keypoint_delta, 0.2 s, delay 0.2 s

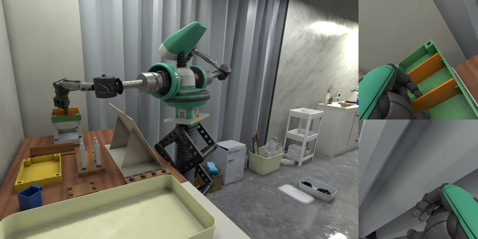R 25 17 1787, -1 100 0, -59 -1 81, 20, tips 15 29 124, 21 65 126, 4 64 125, -12 65 121, -27 67 109. L -680 283 1164, -8 99 11, 56 14 -82, 11, tips 15 -28 124, 16 -65 125, 6 -43 74, -10 -41 66, -21 -39 60. Base. Camera 479, 1 25 97, 100 -4 0

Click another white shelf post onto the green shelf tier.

R500500500525501466475500534t500461499i495539498m502479456r502475457l506473471 L500500500503501496498500503t500500500i500500500m500500500r500500500l500500500
